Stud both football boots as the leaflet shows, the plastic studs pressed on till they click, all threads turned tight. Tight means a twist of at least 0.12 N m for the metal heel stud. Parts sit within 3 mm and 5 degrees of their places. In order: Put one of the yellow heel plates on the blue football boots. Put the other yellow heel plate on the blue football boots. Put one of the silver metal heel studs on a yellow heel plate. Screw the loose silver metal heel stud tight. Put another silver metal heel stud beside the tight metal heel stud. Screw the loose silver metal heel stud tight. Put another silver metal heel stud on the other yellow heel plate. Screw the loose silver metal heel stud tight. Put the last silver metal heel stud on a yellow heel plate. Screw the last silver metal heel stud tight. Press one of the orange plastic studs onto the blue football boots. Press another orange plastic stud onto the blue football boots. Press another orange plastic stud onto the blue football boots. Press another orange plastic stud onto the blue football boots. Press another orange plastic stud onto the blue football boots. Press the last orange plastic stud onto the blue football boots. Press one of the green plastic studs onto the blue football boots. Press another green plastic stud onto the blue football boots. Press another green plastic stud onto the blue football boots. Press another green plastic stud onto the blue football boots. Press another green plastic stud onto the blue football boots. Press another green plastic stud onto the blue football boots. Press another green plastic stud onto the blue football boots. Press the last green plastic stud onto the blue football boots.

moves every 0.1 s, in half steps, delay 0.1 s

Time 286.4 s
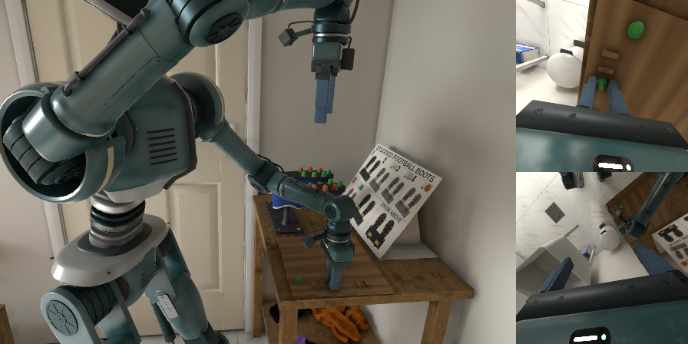C519 R533526415500600500526500596110e486484357 L553643443500600500487500599018e506588503

hold
hold
L501480504
L500458513
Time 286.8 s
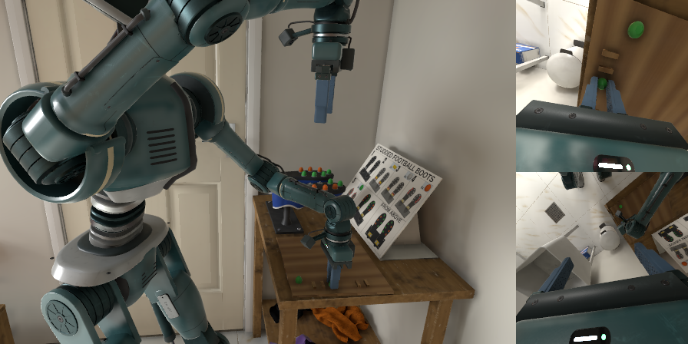C519 R533526415500600500526500596110e486484357 L553643443500600500487500599017e506588503

L502446536
L504440564
L503438582
L503440588
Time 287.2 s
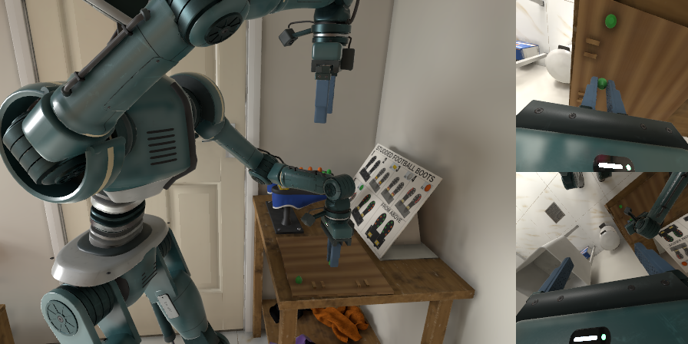C519 R533526415500600500526500596110e486484357 L553632451501600500487500599017e507585510

L504444591
L505446595
L505448595
L505450595e476446566
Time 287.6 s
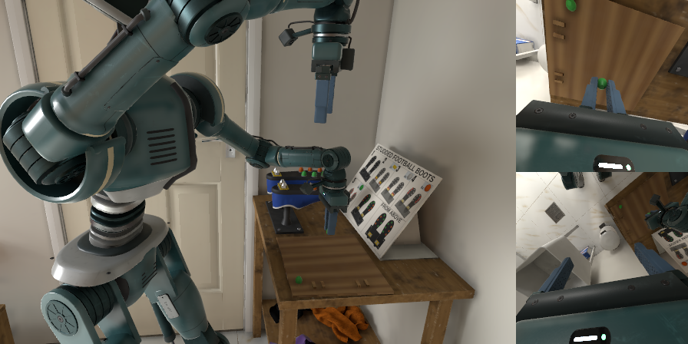C519 R533526415500600500526500596110e486484357 L554618474500600500487500599017e503577526

L504452597
L504454599
L504458599
L506458600
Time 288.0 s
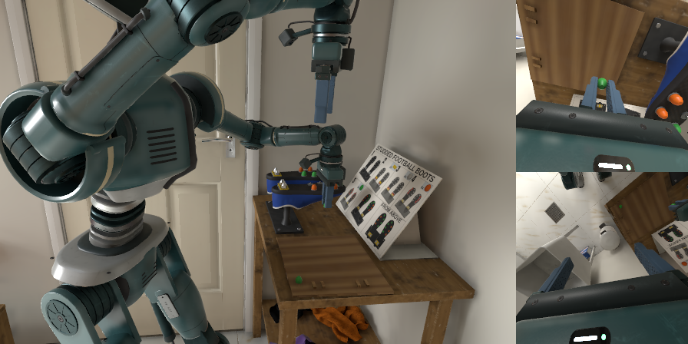C519 R533526415500600500526500596110e487484357 L555607496500600500487500599017e496564540

L505462602
L505466604
L507470604
L507476604
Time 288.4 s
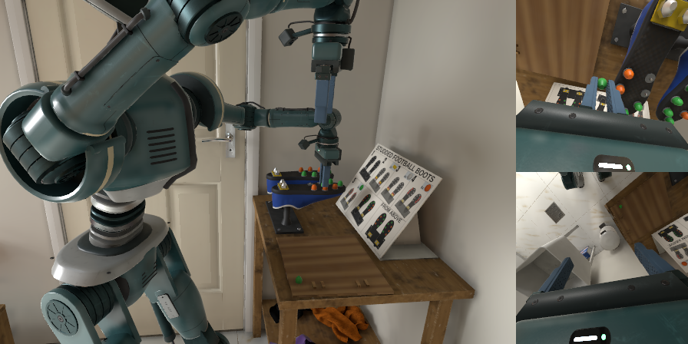C519 R533526415500600500526500596110e487484357 L556599519500600499487501599017e489550550

L506484600502500499500
L507494590
L503508566
L502520542500500500500
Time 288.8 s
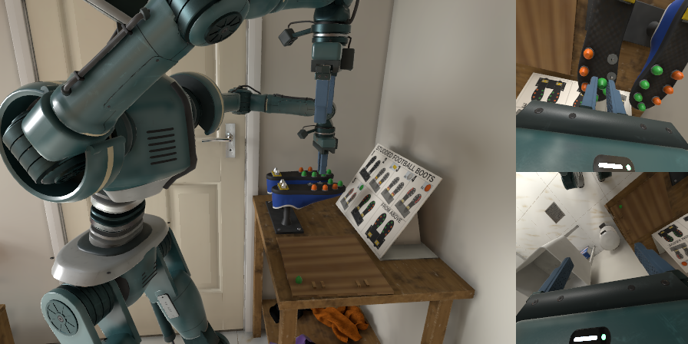C519 R533526415500600500526499596110e487484357 L557596540500600500487500599017e483537554

L500516521
hold
hold
hold
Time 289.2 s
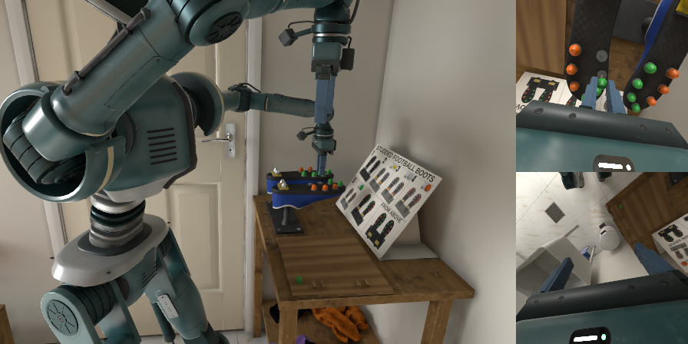C519 R533526415500600500526500596110e487484357 L557599544500600500487500599017e483535554

hold
hold
L502512501
L501524502
L499528502
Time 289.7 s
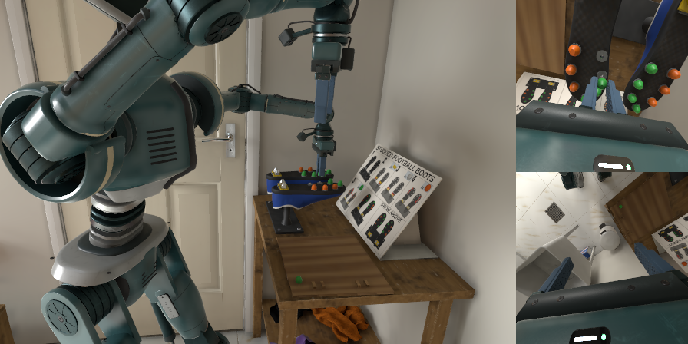C519 R533526415500600500526500596110e487484357 L557601543500600500487500599017e483536554

L500524500
L500518500
L500516500
L500518500
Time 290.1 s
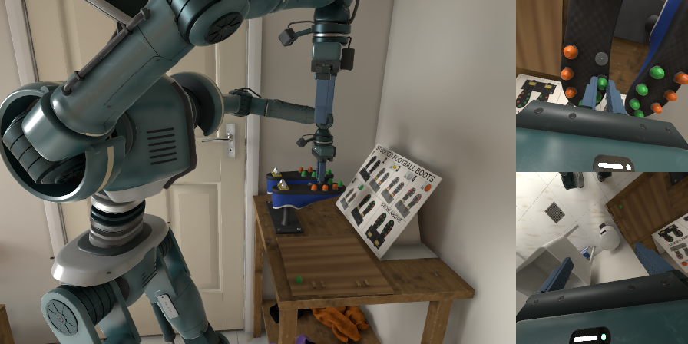C519 R533526415500600500526500596110e487484357 L557605544500600500487500599017e483538554

L500520500
L500524500
L500536500
L500538500
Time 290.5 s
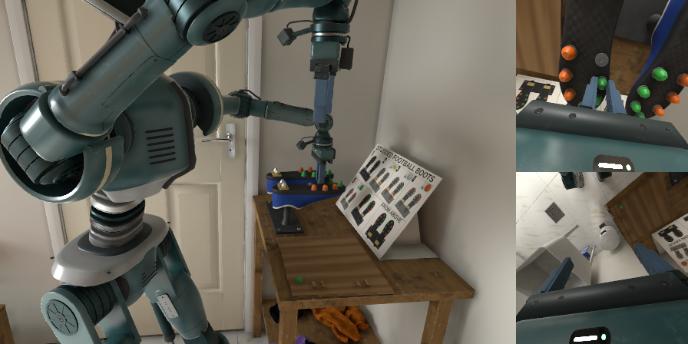C519 R532526414501600501526499596110e487484357 L557607544501600501487499599017e483540553

L499538502
hold
hold
L498512501
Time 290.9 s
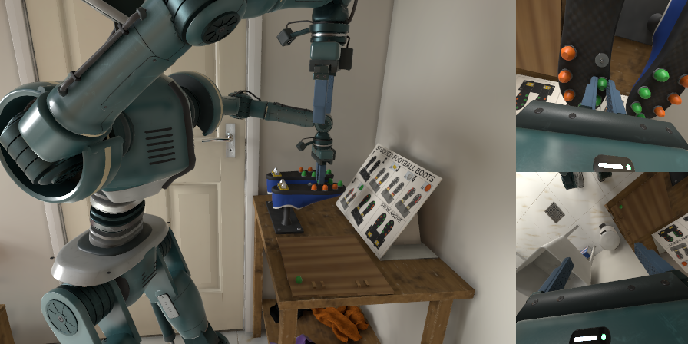C519 R532526414501600501526499596110e487484357 L557608544501600501487500599017e484541553

L498496501
L498492499
hold
hold
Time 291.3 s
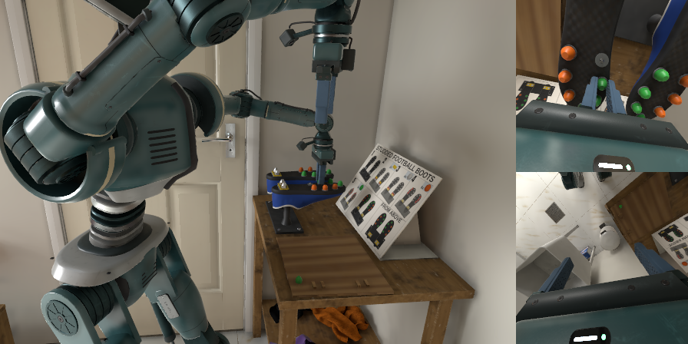C519 R533526415500600500526500596110e487484357 L557608544500600500487500599017e483540554

hold
L498490499500500500511
hold
hold
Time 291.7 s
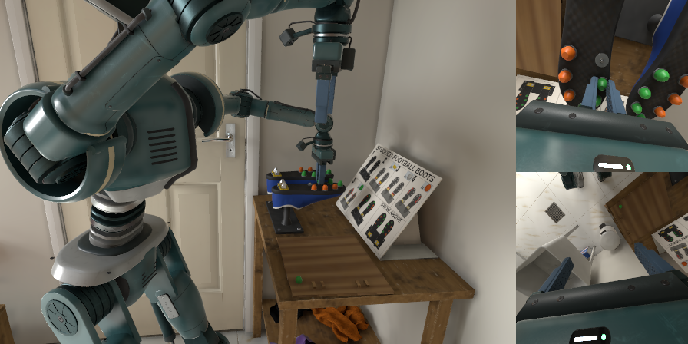C519 R533526415500600500526500596110e486484357 L557608544500600500487500599017e483539554

hold
L499500502
L500482500
L498462493
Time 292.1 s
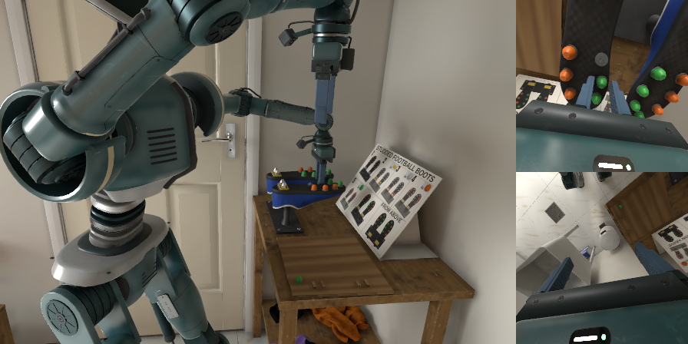C519 R533526415500600500526500596110e487484357 L557606544500600500487500599028e483538554

L490456464
L481464432
L474482411499500502500
L471498400
